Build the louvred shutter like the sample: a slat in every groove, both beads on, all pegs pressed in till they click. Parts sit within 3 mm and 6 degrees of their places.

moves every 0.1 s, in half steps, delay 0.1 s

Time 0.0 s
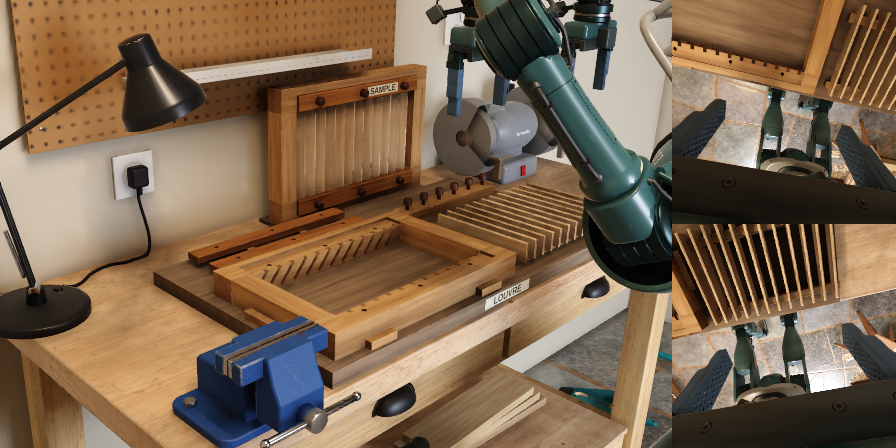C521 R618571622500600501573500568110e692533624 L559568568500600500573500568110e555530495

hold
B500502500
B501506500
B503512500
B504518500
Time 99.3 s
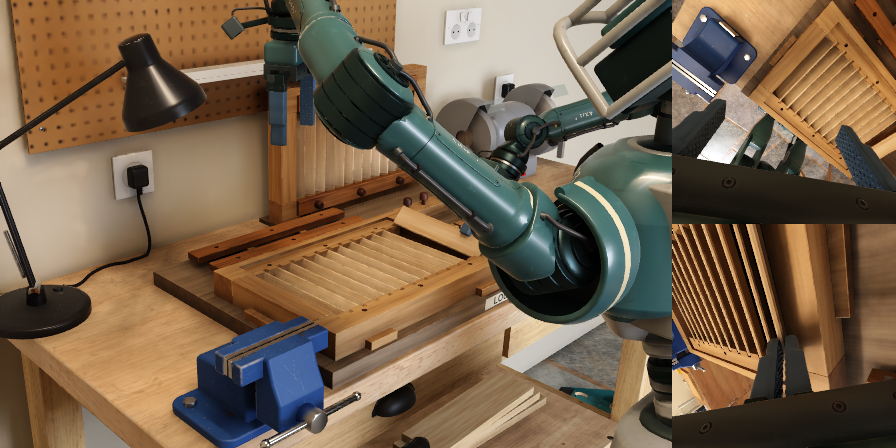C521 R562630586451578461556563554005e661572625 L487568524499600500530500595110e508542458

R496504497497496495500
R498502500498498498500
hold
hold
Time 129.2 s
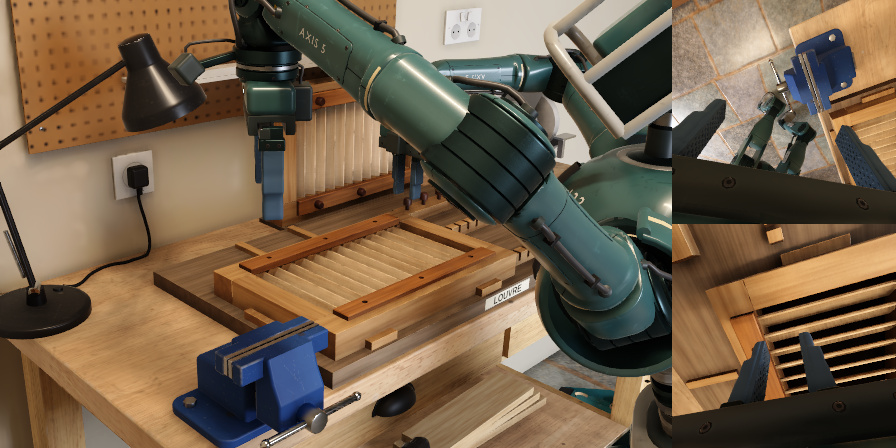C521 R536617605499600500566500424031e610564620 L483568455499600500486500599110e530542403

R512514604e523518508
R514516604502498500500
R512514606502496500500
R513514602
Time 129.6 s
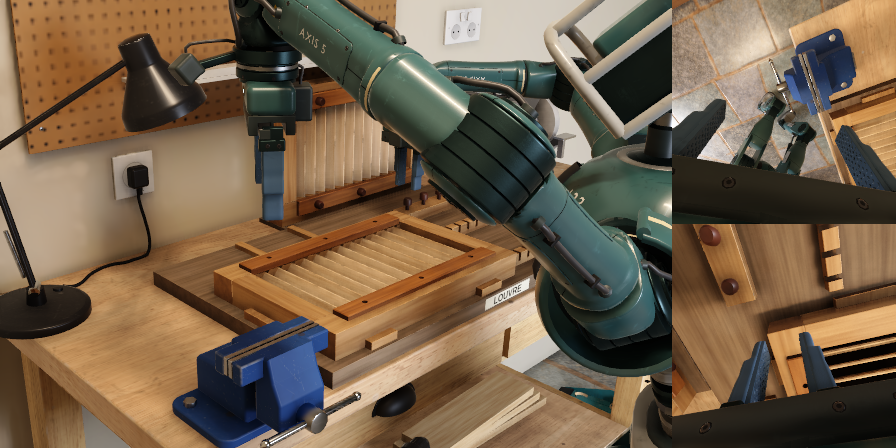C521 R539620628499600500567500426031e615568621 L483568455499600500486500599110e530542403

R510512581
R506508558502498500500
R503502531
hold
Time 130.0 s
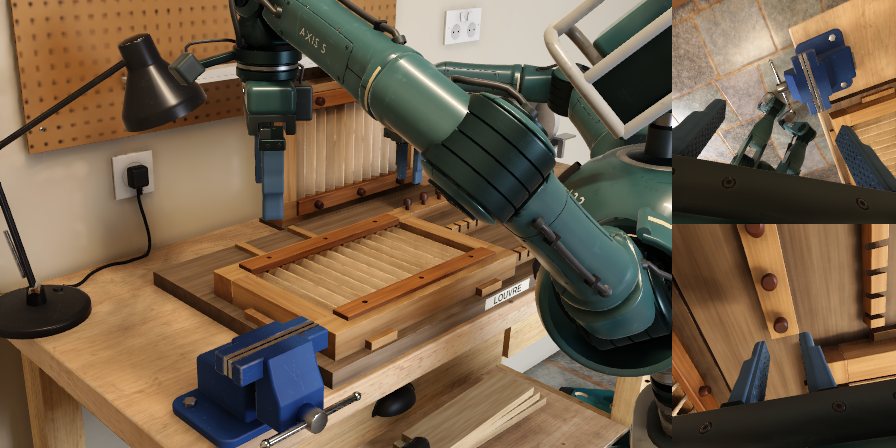C521 R542622644500600500568500427031e614571622 L483568455499600500486500599110e530542403

R500500500
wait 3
R498500500
hold
R498500498
hold
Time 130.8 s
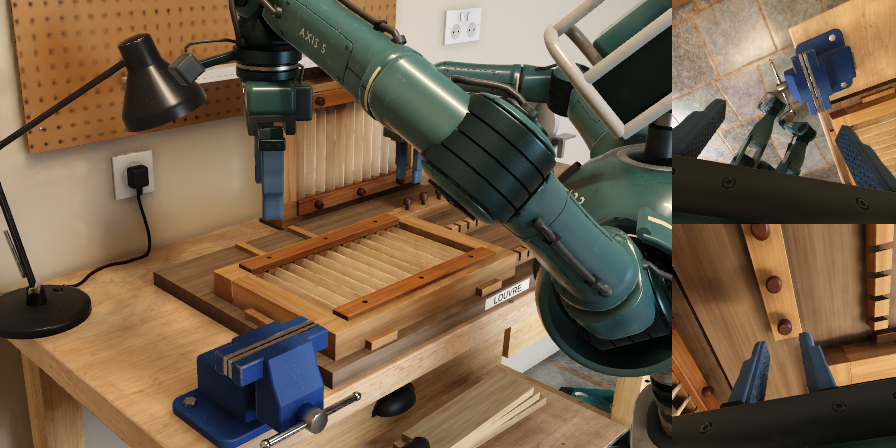C521 R541622645500600501568501427031e614571622 L483568455499600500486500599110e530542403

hold
hold
R500518500
R500536500
R502544502498500500500
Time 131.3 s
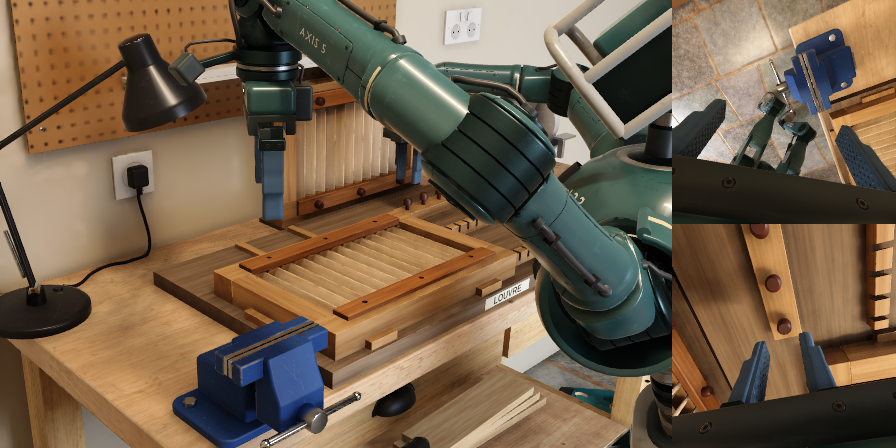C521 R541623644500600501568501427031e614572622 L483568454499600500486500599110e530542403

R502544502
R500538500
R500528500
R500514500
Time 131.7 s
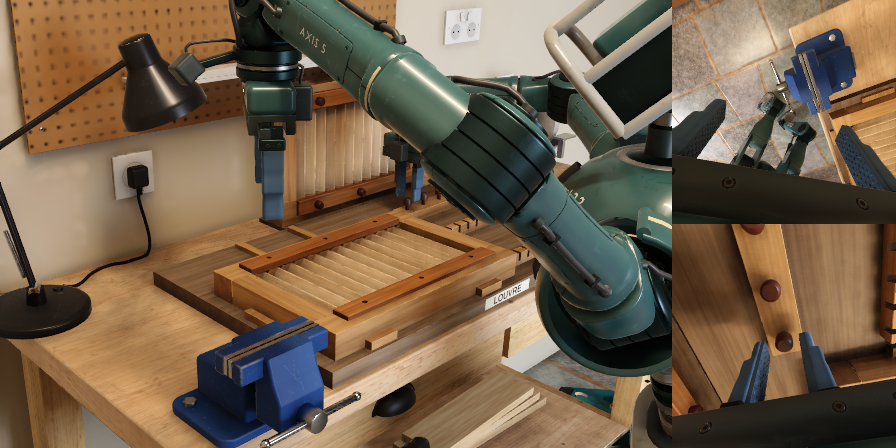C521 R541633645500600500568500427031e614575623 L483568455499600500486500599110e530542403

hold
hold
hold
R500498500500500500469
hold
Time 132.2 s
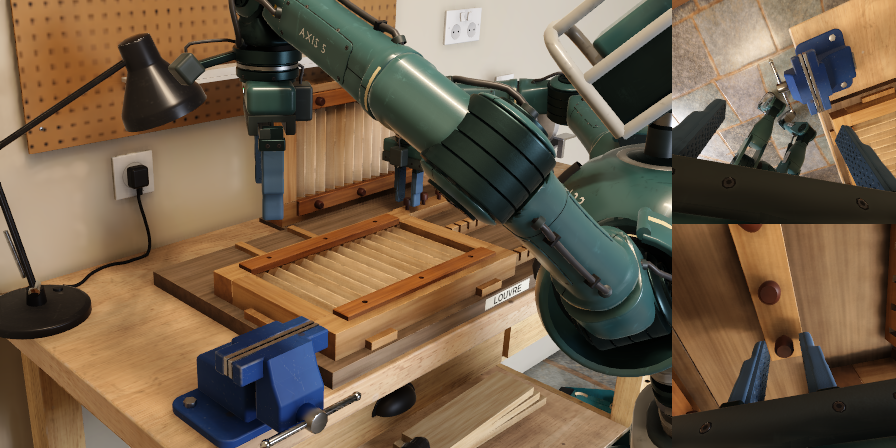C521 R541635645500600500568500427031e614575623 L483568455499600500486500599110e530542403

R500500500
hold
hold
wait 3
R500474500
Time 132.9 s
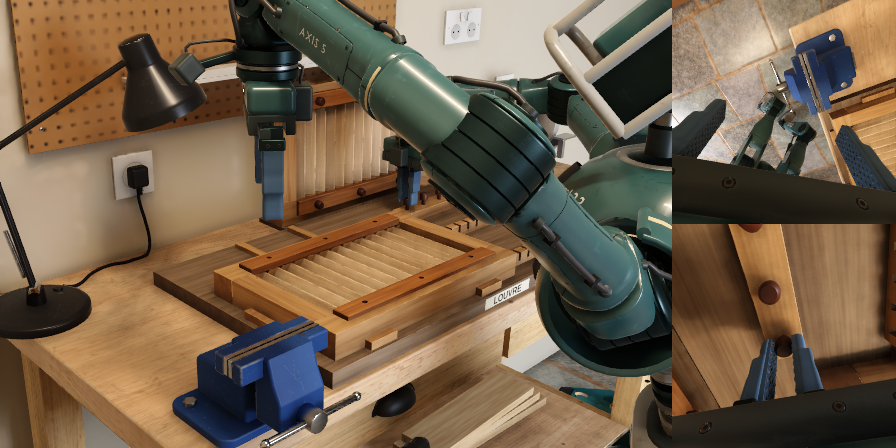C521 R541634645500600500568500427016e614575623 L483568455499600500486500599110e530542403

R500446500
R497426495
R492422488
R470444464
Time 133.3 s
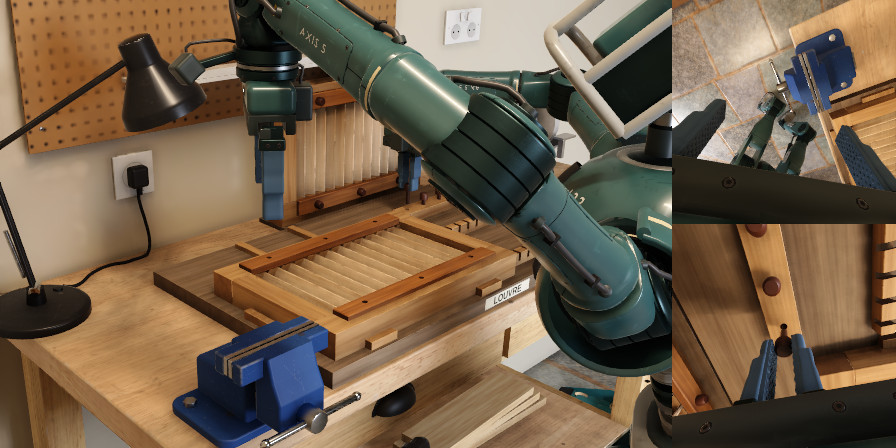C521 R541624644500600500568500427016e614573623 L483568455499600500486500599110e530542403

R448474436
R439492420
R437498418
R435500418
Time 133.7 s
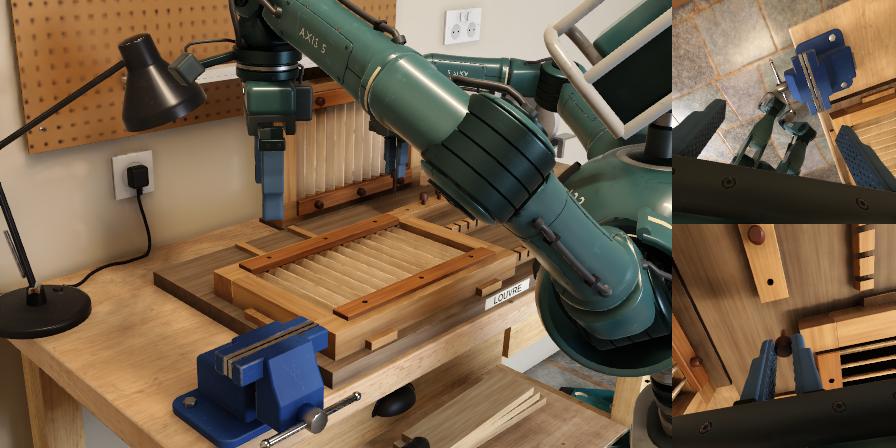C521 R532616632500600500568500427016e606568620 L483568455499600500486500599110e530542403

R435500418e439480475
R435500418
R437498420
R436500422
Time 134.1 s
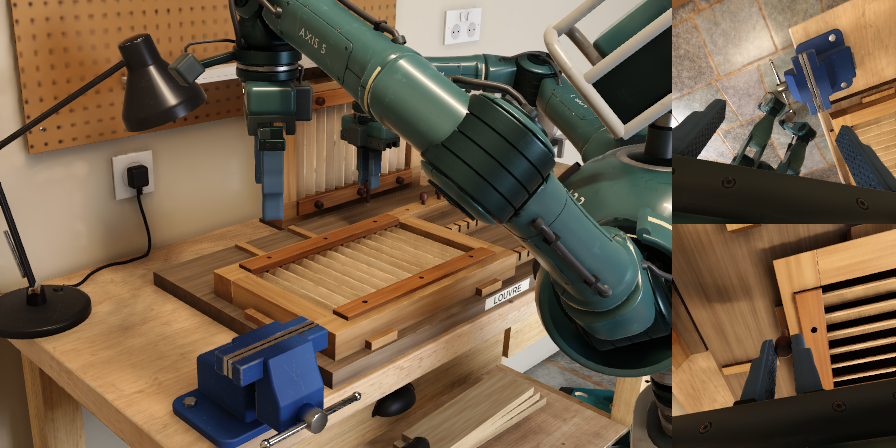C521 R517616614500600500568500427016e593564615 L483568455499600500486500599110e530542403

R435500420
R435500418
R435500420
R437500420e433494442
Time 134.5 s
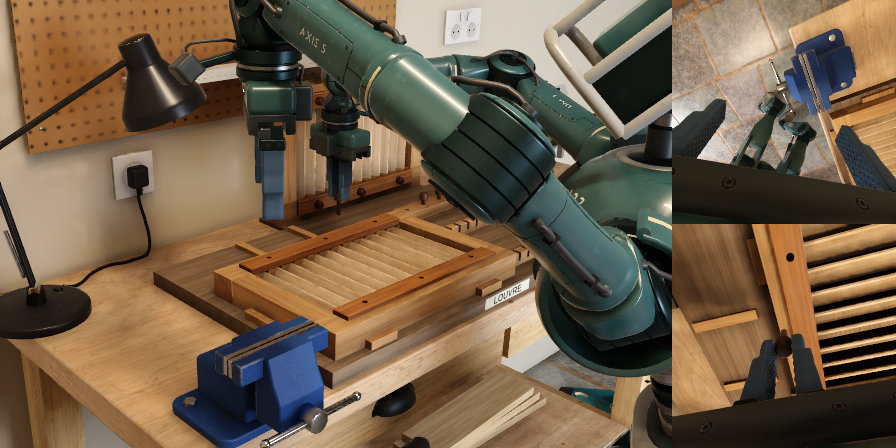C521 R503616596500600500568500427016e578563606 L483568455499600500486500599110e530542403

R435500420
R435498420
R435500420
R435500420
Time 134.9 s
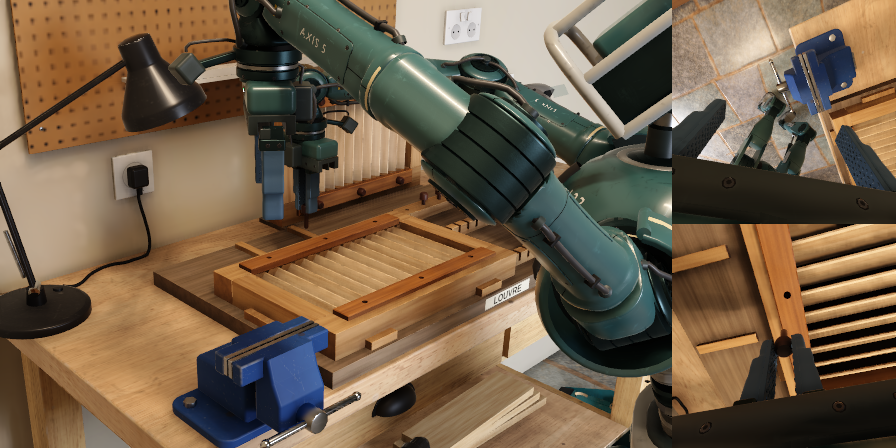C521 R488616578500600500568500427016e562564592 L483568455499600500486500599110e530542403

R440504425
R458520448
R478532474
R491524492
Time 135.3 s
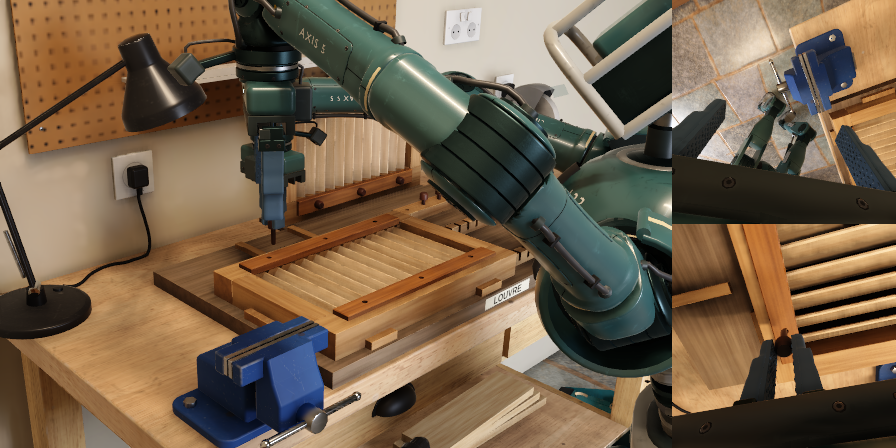C521 R476618562500600500568499427016e551569575 L483568454499600500486500599110e530542403

R498508500
hold
hold
R500506502
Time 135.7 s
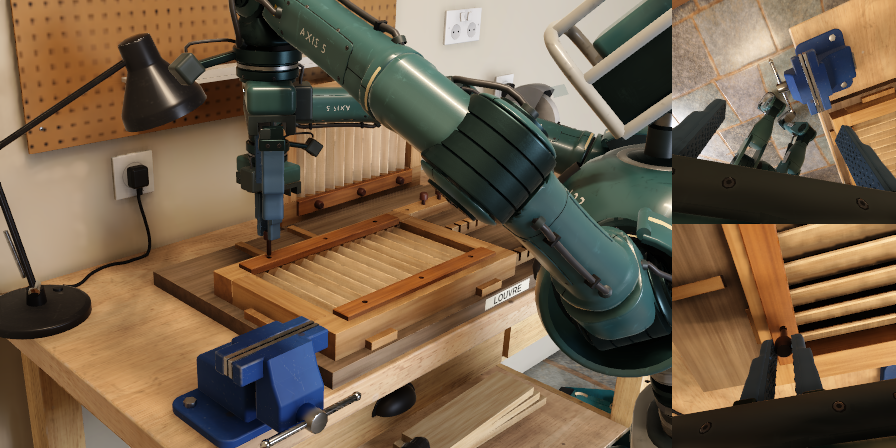C521 R475621561500600499568500427016e550570574 L483568455499600500486500599110e530542403

R500514502
R502522502
R502524500
R500524500
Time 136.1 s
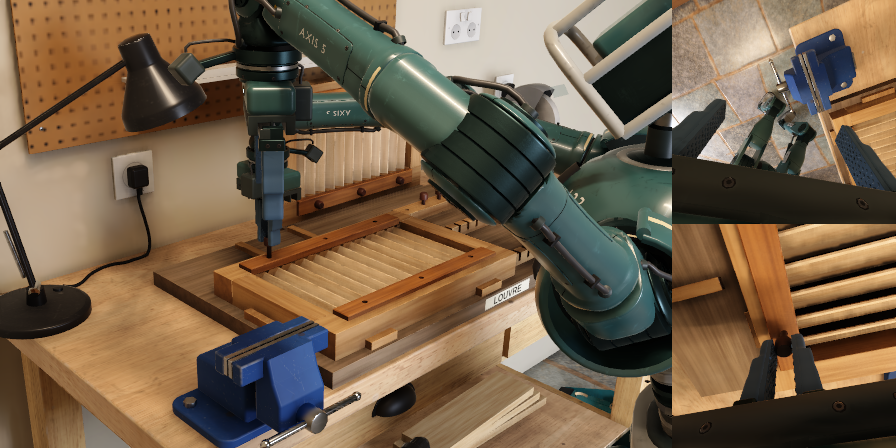C521 R475625561500600500568500427016e550571574 L483568455499600500486500599110e530542403

R500522500
R500518500
hold
hold
R500504500500500500510
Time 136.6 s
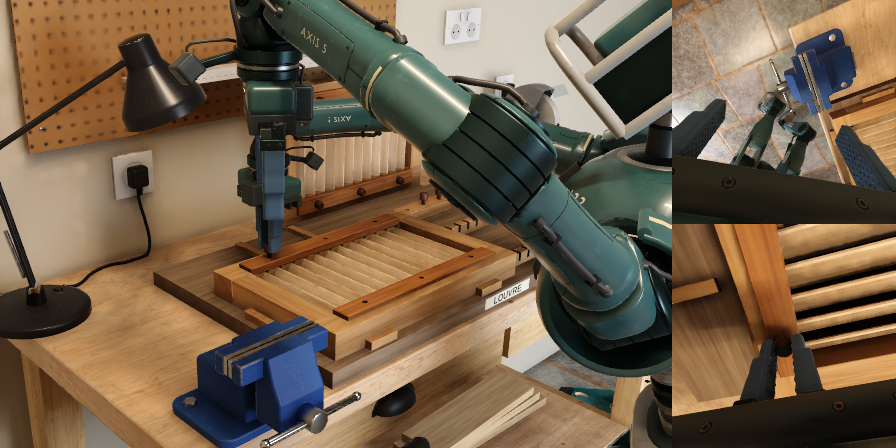C521 R475627561499600500568500427016e550573575 L483568454499600500486500599110e530542403

R500498502500500500508
R500484502
R500474500
R495480503500500498500
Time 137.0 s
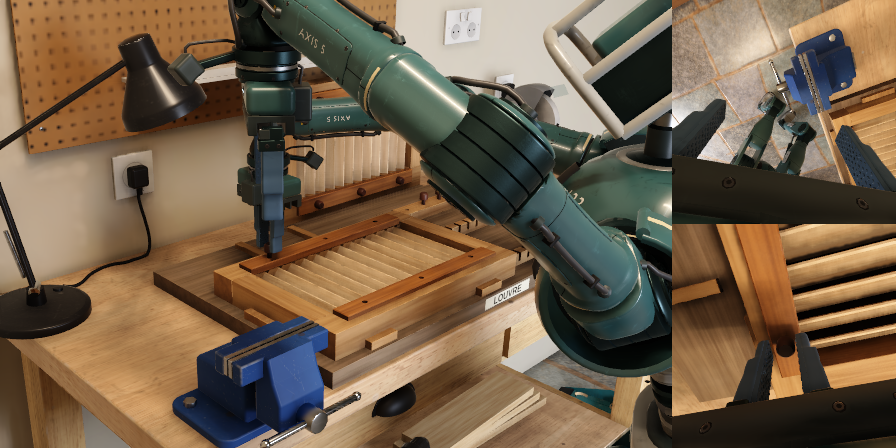C521 R475626562499600500568500427024e550572576 L483568455499600500486500599110e530542403

R490488508
R486498512
R485506514
R492520509
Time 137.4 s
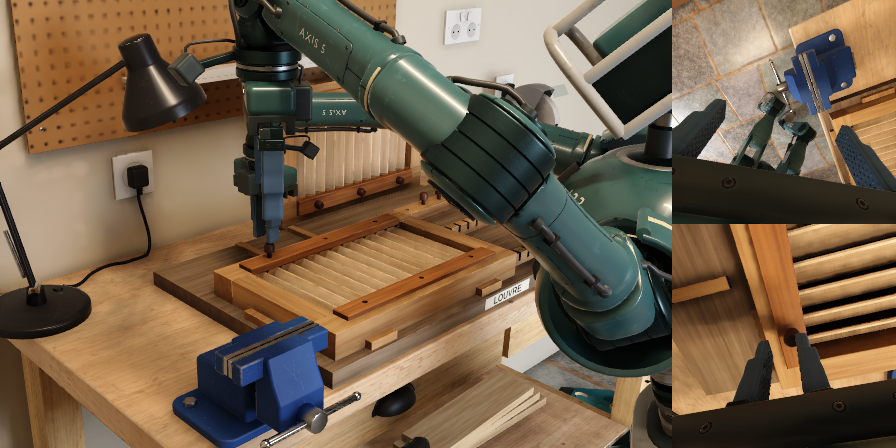C521 R473623563500600499568499427024e548573571 L483568455499600500486500599110e530542403

R497532504
R500536500
R500540500
R500528502
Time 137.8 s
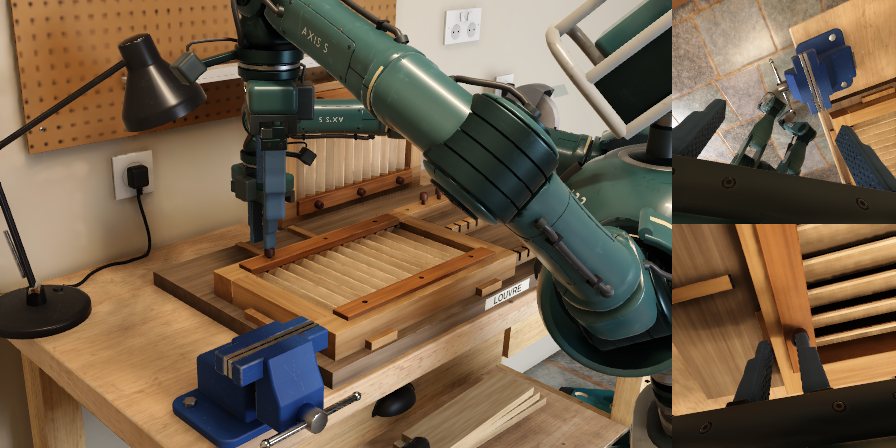C521 R473627564500600499568499427024e547576571 L484568454499600500486500599110e530542403

hold
hold
hold
R500498502502500500507
R505474507
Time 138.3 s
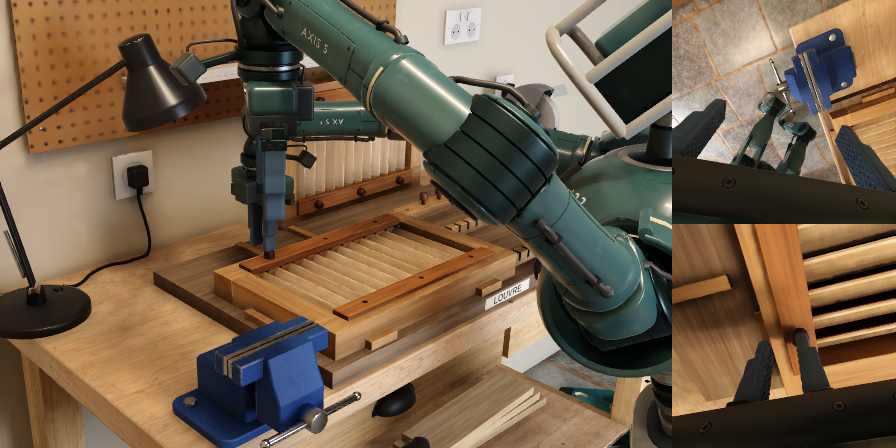C521 R473628564500600499568499427024e547576571 L484568454499600500486500599110e530542403

R527460531
R553464556500500500500e548454584
R566484575e562462596
R569498579e567476593
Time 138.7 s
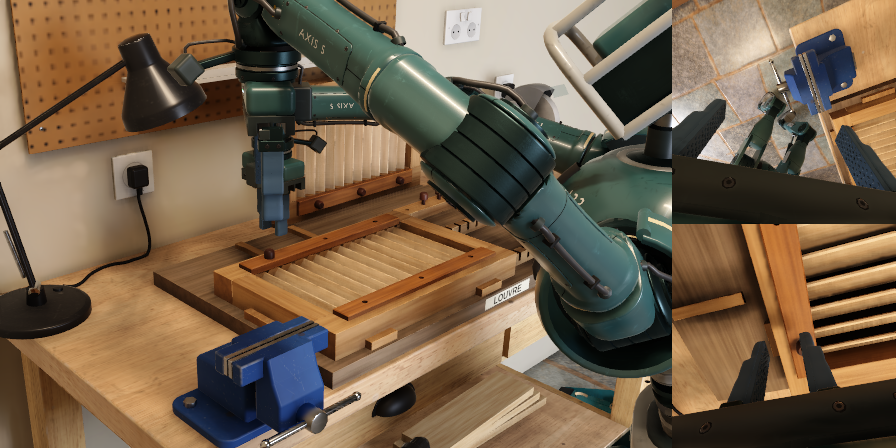C521 R478621571500600500568500427031e553569581 L483568454499600500486500599110e530542403

R569502579e569484583
R572502578e570490573
R571504579e572494565
R571504579
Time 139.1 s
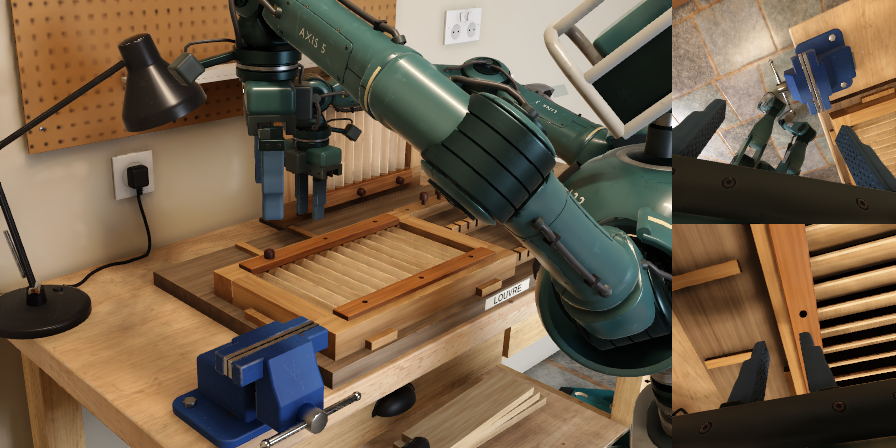C521 R494621588499600500568500427031e569565600 L483568454499600500486500599110e530542403

R569502579
R569502579
R569504579
R569504579
